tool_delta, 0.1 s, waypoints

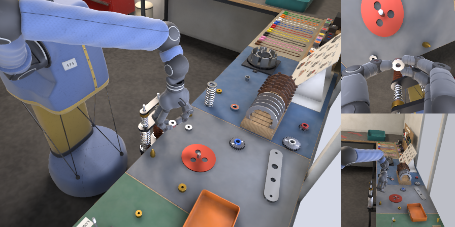R 30 690 682, -1 100 1, -90 -1 -44, 18, tips 0 -24 159, 15 17 160, -15 17 160. Base. Camera 782, 2 68 73, 100 -3 0

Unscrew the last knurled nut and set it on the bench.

R516482557501500539486t500507497i500493497m500493497 B500500500
